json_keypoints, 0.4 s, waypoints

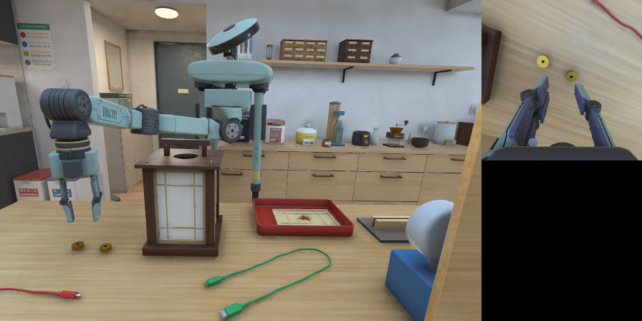R 835 -236 894, -1 1 -100, 51 -86 -1, 40. Base. Camera 1322 183 1159, -97 -10 -24, -11 99 3
{"arm": {"points": [835.9, -236.8, 1013.8, 819.6, -210.0, 894.1, 850.3, -261.8, 893.5]}, "base": [0.0, 0.0, 0.000]}

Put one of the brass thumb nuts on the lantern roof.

{"arm": {"points": [844.6, -254.4, 976.7, 824.7, -231.4, 856.7, 864.6, -276.5, 856.6]}, "base": [0.0, 0.1, 0.000]}
